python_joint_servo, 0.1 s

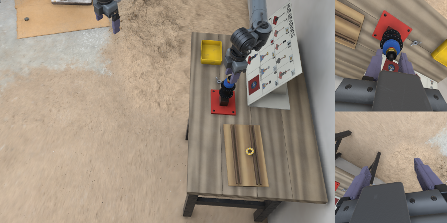R joints 29 -8 -14 65 2 -95 15, 578 -93 1096, 0 0 -100, 0 -100 0, 94. L joints 1 -3 39 94 -54 -94 -14, 362 406 1016, 0 0 -100, -48 -88 0, 37. Torso joints 736. Base. Camera 1227 813 2153, -41 -35 -84, -70 72 5
right.servo_j([0.510, -0.138, -0.248, 1.140, 0.030, -1.667, 0.254])
right.gripper.move(0.094)
left.servo_j([0.009, -0.061, 0.689, 1.642, -0.945, -1.638, -0.250])
left.gripper.move(0.037)
torso.move(0.736)
base.move(0.000, 0.000, 0.000)

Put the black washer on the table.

left.servo_j([0.003, -0.054, 0.681, 1.634, -0.940, -1.627, -0.241])
left.gripper.move(0.000)
